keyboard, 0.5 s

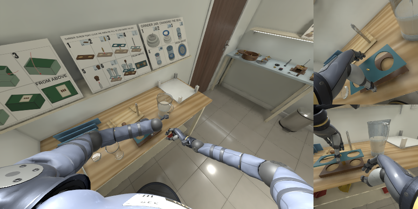R 80 722 343, -72 69 7, -11 -21 97, 14, tips 15 32 125, 23 61 126, 7 61 125, -10 40 66, -21 39 60. L -73 688 385, -7 100 -2, 64 3 -77, 96, tips 15 13 123, 21 -105 124, 4 -106 125, -13 -107 122, -28 -104 102. Base. Head 11 48. Camera 778, 0 74 67, 100 0 0

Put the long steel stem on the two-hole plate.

R> x1 L> r20
